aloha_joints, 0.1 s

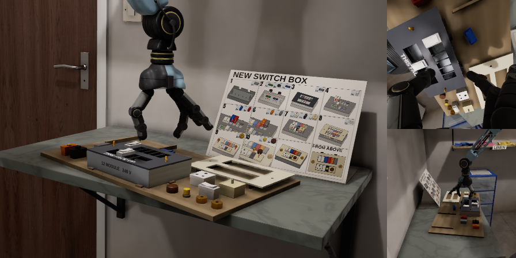R joints 29 40 1 101 -1 39 9, 657 -330 120, 1 -1 -100, 80 -60 1, 73, tips 0 -51 176, 30 125 157, 0 46 178, -30 125 157. Torso joints 528. Camera -355 -970 374, 86 46 -20, 48 -88 4
[0.511, 0.693, 0.010, 1.760, -0.010, 0.675, 0.151, 0.48, 0.000, -0.051, 0.176, 0.030, 0.125, 0.157, 0.000, 0.046, 0.178, -0.030, 0.125, 0.157, 0.528]

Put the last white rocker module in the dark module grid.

[0.543, 0.691, -0.070, 1.760, 0.063, 0.670, 0.298, 0.47, 0.000, -0.048, 0.176, 0.030, 0.125, 0.157, 0.000, 0.046, 0.178, -0.030, 0.124, 0.157, 0.528]
